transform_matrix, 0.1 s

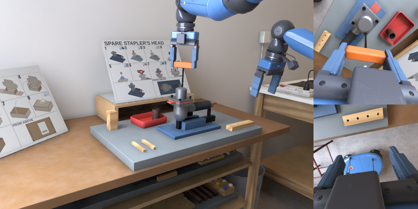R 490 -165 203, 20 -1 -98, -3 -100 0, 94. L 699 55 292, 1 0 -100, 87 49 1, 75. Base. Camera -100 740 419, 79 -56 -27, -57 -82 2
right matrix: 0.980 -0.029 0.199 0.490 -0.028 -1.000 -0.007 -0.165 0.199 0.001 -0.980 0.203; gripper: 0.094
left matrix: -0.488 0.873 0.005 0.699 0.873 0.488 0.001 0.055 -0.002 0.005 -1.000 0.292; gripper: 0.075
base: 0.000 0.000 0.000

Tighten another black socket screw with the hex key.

left matrix: -0.495 0.869 0.005 0.699 0.869 0.495 0.001 0.056 -0.002 0.005 -1.000 0.287; gripper: 0.066
